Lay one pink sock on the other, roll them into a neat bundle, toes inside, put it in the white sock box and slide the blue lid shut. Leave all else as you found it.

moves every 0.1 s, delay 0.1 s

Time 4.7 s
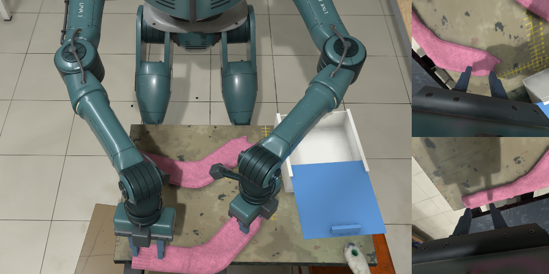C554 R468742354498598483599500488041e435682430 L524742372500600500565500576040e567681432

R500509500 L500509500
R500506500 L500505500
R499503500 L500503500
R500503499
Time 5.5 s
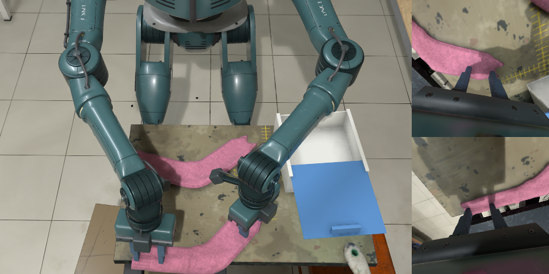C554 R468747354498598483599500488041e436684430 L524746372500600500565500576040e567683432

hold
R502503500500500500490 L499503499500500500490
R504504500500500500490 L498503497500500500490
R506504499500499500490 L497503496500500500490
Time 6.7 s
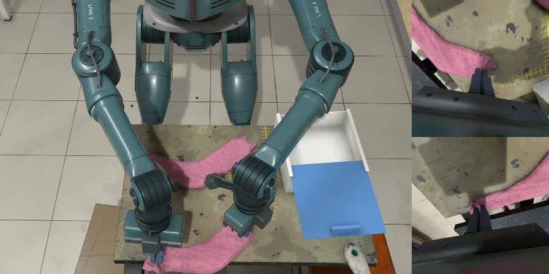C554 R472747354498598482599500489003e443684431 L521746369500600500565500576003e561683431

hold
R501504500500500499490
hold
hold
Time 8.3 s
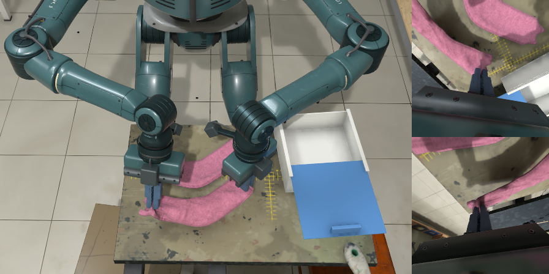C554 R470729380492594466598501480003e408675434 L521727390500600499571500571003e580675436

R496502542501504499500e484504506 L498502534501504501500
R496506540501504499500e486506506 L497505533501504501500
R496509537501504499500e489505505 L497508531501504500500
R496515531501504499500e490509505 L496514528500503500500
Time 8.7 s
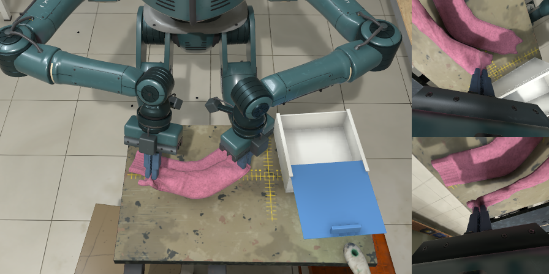C554 R469730398491594467597500474003e401677437 L519728404499600500575501566003e586676439

R495520526503503499500e491512505 L495519525500502500500
R496522520506501499500 L496521520
R496524515508500498500 L497523516501501500500
R498522510509500497500 L497521511
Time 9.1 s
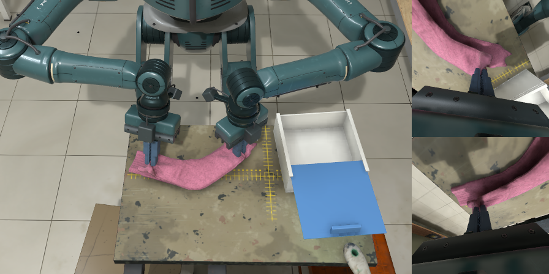C554 R467739409491596473596500471003e398683439 L518737414500600500577500564003e588681441

R499519508510500497500 L498520508
R499515505509500497500 L499516505
R499512503508500498500 L499512503
R499507502 L499507502
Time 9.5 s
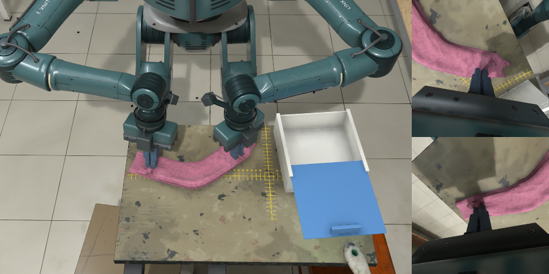C554 R466746412495599485596500471003e397686440 L517744417500600500577500564003e588684441

hold
R500504501501500500500
hold
R499504502501500500540 L500501500500500500540
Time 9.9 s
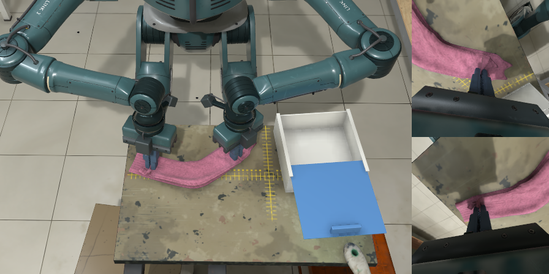C554 R466747412496599488596500471003e397686440 L517745417500600500577500564003e588684441

R498504502500500500540 L501501501500500500540
R497504502500500500538 L503501502500500500540
R494504502 L505501503
R492504503 L506501505
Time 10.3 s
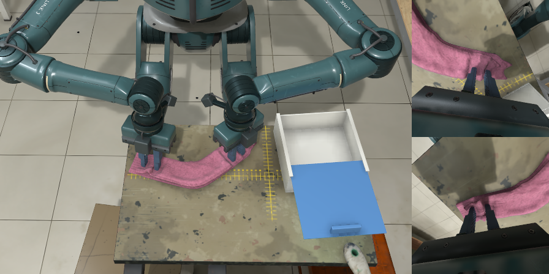C554 R466747412497599488596500471026e396686440 L517745418500600500577501564023e588684441

R491504503 L506501505
R491504503 L506501505
R493504502 L505501504
R494503502 L504500502
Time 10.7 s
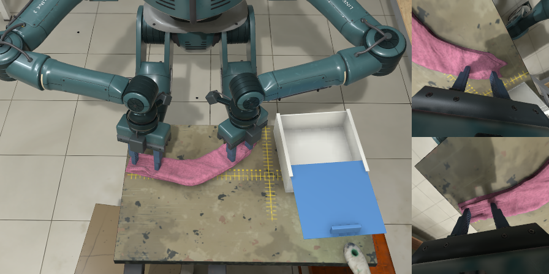C554 R463747413497599488596499471046e393686442 L520745420500600499577501564045e591684443

R496497501 L502494501
R498489501501500501500 L501487500
R500477500503500500500 L501483501
R499467500505500499500 L503482502499500501500
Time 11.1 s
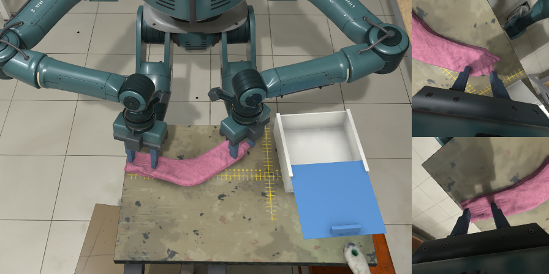C554 R461743414496599490596501471047e392684442 L521742421500600500577500564045e592682444

R493460502506500498500 L505480504498500503500
R486458505506500498500 L508480506497500504500
R474462508505499498500 L509483507496500504500
R463469511504498499500 L509488507496500504500
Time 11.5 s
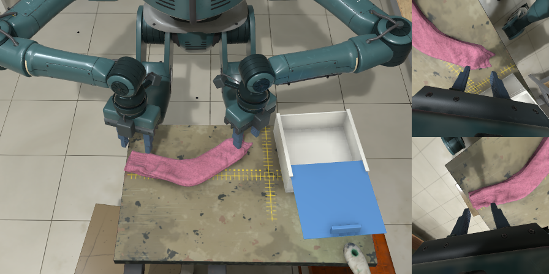C554 R458728414499600497596500471047e389678444 L523734422496600497577505564045e597680447

R452478514502497500500 L505494505498500503500
R445484516501495500500
R442489517500492500500
R442491517500489501500
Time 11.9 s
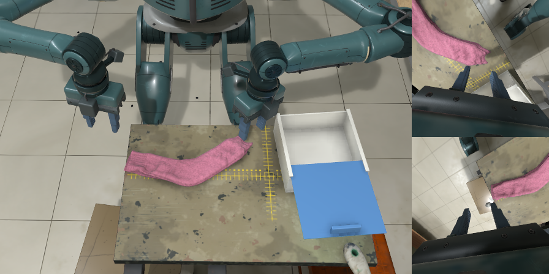C554 R439718420500600500597500476047e375674457 L526731424492599493576511564045e601679451

R442491517500488501500
R442492517501488500500
R444493517501488500500
R447493515500489501500
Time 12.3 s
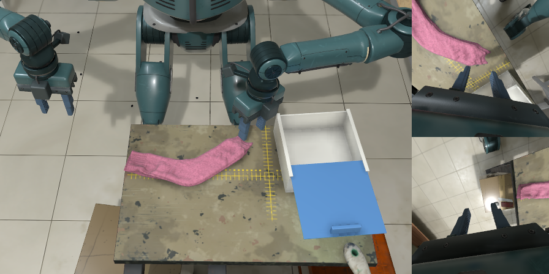C554 R414714428500600500600500492047e361674479 L525731424492599493576511564045e601679450

R455493513500490501500
R464494511500492501500
R479497506
hold
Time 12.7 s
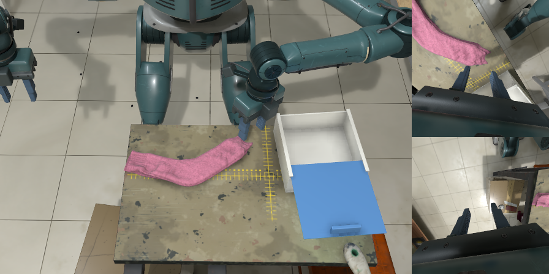C554 R394711434500600500600500507047e357673497 L525731424492599493576511564045e601679450

hold
hold
L492508502500501500497
L485518505500503500500
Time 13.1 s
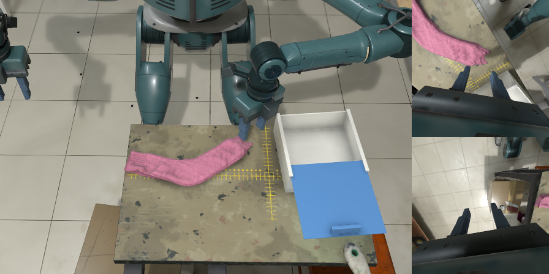C554 R392710434500600500600500508047e357673498 L525731424492599493576510564045e601679450

L486525504
L491527503
L495524502500501501500
L498518501
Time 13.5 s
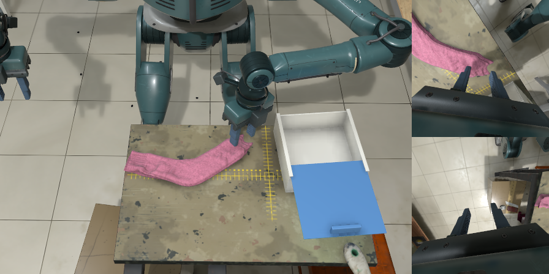C554 R392710434499600500600501508047e357673498 L520742426492599494578510561042e597685448

L500510500
hold
hold
L499502499500500500460
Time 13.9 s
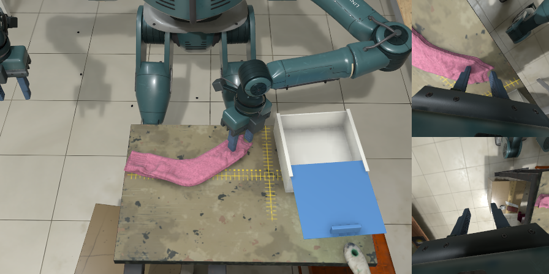C554 R392710434499600500600501508047e357673498 L520746426491599494579511561042e597686448

L497502497500500500460
L496502496500500500490
L495502496500500500490
L495502497500500500490
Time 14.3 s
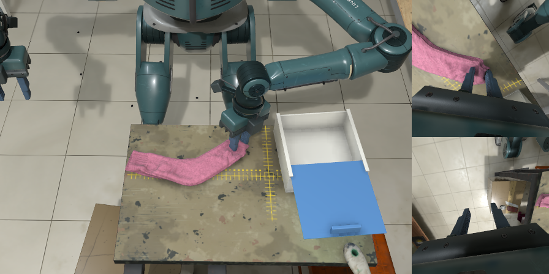C554 R392710434499600500600501508047e357673498 L519746425491599494578511561026e596686447

L496502497500500500490
L497502498500500500492
R500500500 L498502498500500500493e497497497
hold
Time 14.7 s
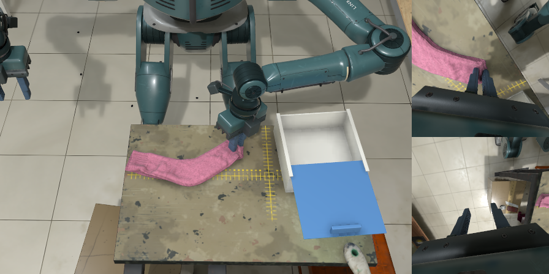C554 R392710434499600500600501508047e357673498 L517746424491599493578511561008e594687446

hold
hold
hold
L499496499505500494500
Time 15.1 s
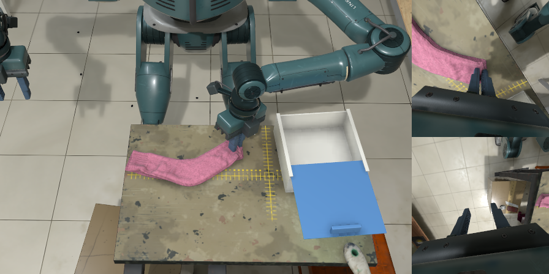C554 R392710435499600500600501507047e357673498 L517746424491599493578511561006e594686445

L497490497509500488500
L495486495513500484500
L494485495515500481500
L491487493516500478500
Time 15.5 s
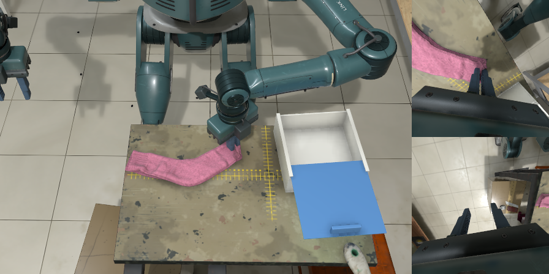C554 R392710434499600500600501508047e357673498 L515741422509599508578488561006e584683439

L489489492517500478500e439482479
L487493490517500479500e435479484
L485497487515500480500e433484490
L484503487512500484500e438495497
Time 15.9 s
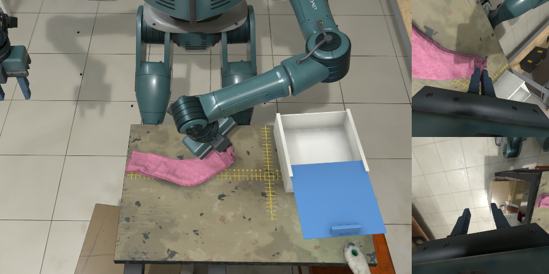C554 R392710434499600500600501508047e357673498 L510737418539586532568449553005e559676430

L485506488508500488500e447503502
L488509490505500493500e459505504
L491509493502500497500
L496506496
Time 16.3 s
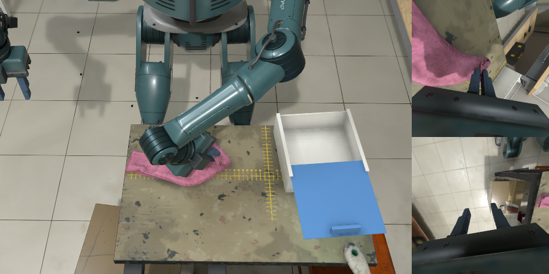C554 R392711434499600500600501508047e357673498 L503740414552575542559433546005e533676431

hold
L500501499500500500500
hold
L500500500
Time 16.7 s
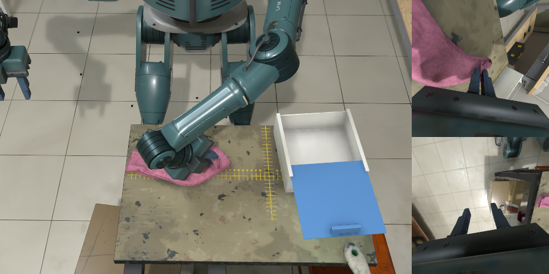C554 R392710434499600500600501508047e357673498 L503741413552574542559433546005e533677431

hold
hold
L499498500500500500522
L499497499e496495500
L496497497e491492502
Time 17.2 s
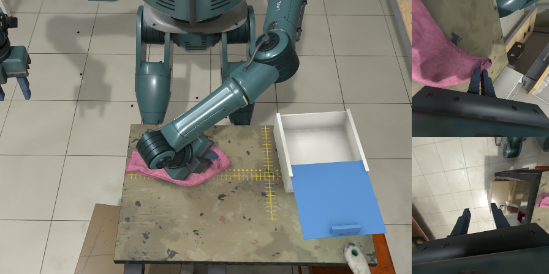C554 R392711434499600500600501508047e357673498 L503741413552574542559433546013e532676431

L494497495
L490496492499501501500
L488496491497500503500
L489491491493500508500
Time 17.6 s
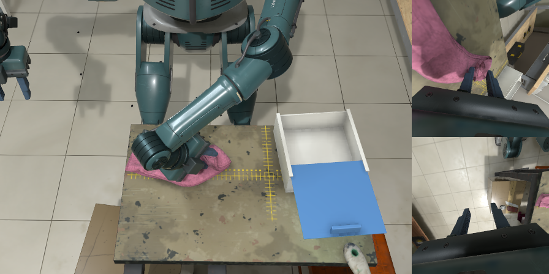C554 R392710434499600500600501508047e357673498 L501739411552575541559434546027e528675432

L492487492490500513500
L499486498487500517500
L506489504485500519500
L511489509484500522500
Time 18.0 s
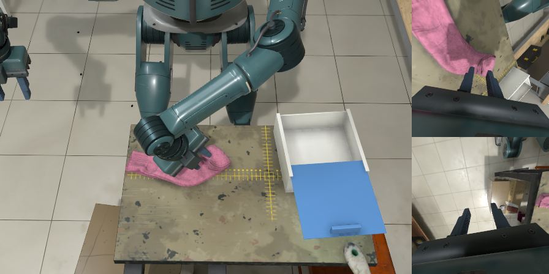C554 R392711434500600500600500508047e357673498 L498734409535590527571456555027e544664430

L514490511483500523500
L521493515483500522500
L527497519485500520500
L528500519488500517500
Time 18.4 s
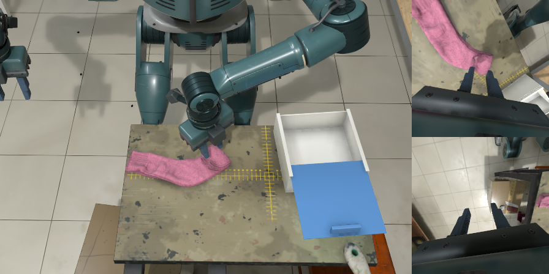C554 R392711434500600500600500508047e357673498 L505731414503600502579496561027e576657437

L524501517490500514500
L515501512494500509500
hold
hold
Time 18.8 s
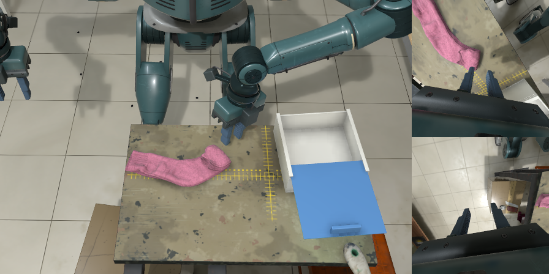C554 R392710435500600500600501507047e357673498 L514731420485598489577519561027e592659445

hold
L500512503501498499529
L499523505500495500500
L494524501500495500500
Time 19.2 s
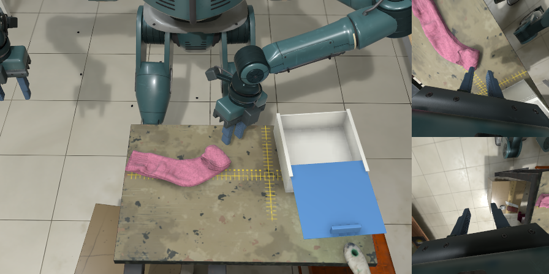C554 R392710435499600500600501508047e357673498 L514732420486598489577518562030e591660444

L489518494500497500500
L485514489
L485512488
L489511490
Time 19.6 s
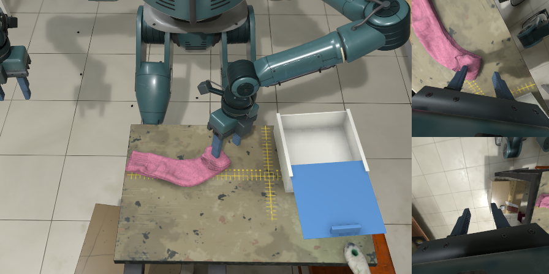C554 R392711434499600500600501508047e357673498 L509742417487598489574517565056e584665439

L493510494
L497506497
hold
hold
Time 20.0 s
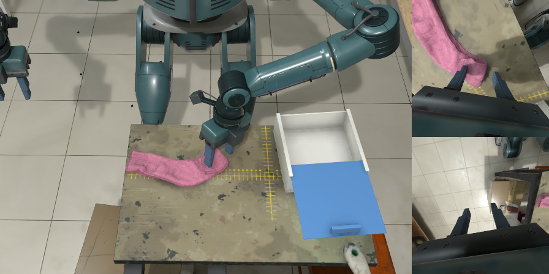C554 R392710435499600500600501508047e357673498 L506745415487599489574517565057e582666438

hold
L497502497500500501460
L495502495500500501460
L493502494499500501460
L493502494499500500460
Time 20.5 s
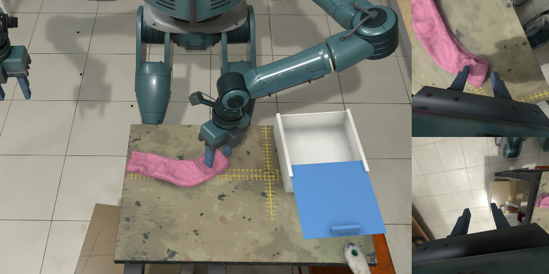C554 R392711435499600500600501508047e357673498 L505745414487599489574517566040e581667437

L493502494500500500465
L494501495
L496502497
L498503498
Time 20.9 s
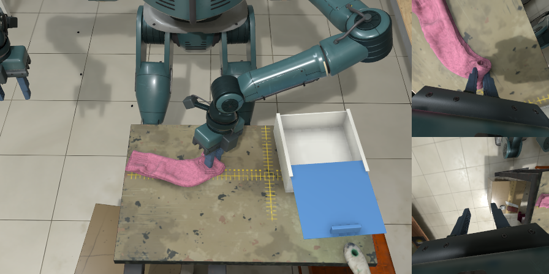C554 R392710435499600500600501507047e357673498 L502745412487598488574518565007e578667436

hold
hold
hold
L499496499504501495500
L497490498509502489500
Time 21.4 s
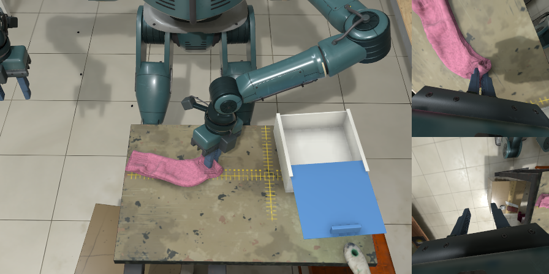C554 R392710435499600500600501508047e357673498 L502745411487599489574517566006e576667435

L494485497512503484500
L493483497514505481500
L491484497515508480500
L490486496516510479500
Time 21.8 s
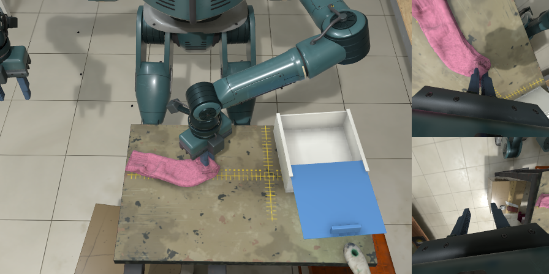C554 R392710434499600500600501507047e357673498 L500739410507600505577491563006e563664432

L489490496514511479500
L489495496512513479500
L488501495509514482500
L486505495507514485500
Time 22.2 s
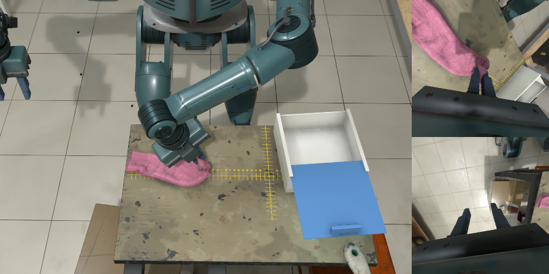C554 R392710434499600500600501508047e357673498 L495735409539589522578455544006e537667431

L485508494504512490500
L484510494502510493500
L485508494501507497500e474524512
L489507496500502499500e485529508
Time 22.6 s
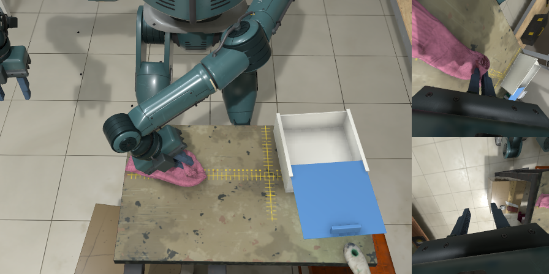C554 R392710434499600500600501508047e357673498 L487738406558579519575439525006e514678438

L496505498e495519504
hold
hold
hold
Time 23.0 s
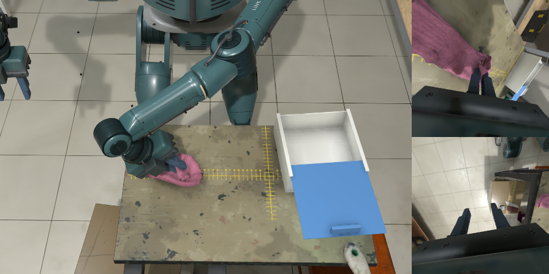C554 R392710434499600500600501508047e357673498 L485740406558579519575439524006e513682439

hold
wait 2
L500498500501500500526
L499497499
L497495499500500501500
